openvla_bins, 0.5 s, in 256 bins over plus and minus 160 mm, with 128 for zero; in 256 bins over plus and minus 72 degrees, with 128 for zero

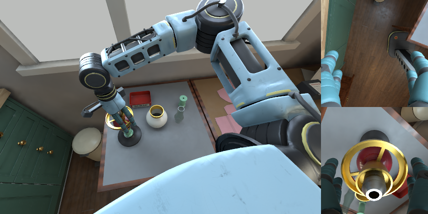R -162 36 484, 0 56 83, -72 -57 39, 112, tips 19 -66 131, 19 67 132, -19 66 131, -19 -66 131. L -518 150 97, 0 56 83, 88 -39 26, 112, tips 19 66 131, 19 -66 131, -19 -66 131, -19 66 131. Base. Head -28 56. Camera 626, 0 -56 -83

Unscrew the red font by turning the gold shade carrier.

128 129 128 129 169 189 215 128 139 127 128 118 127 128 118 127 128 137 127 128 128 128 128 128 128 255 128 128 128 128 128 128 128 128 128 128 128 128 128 128 128 128 128
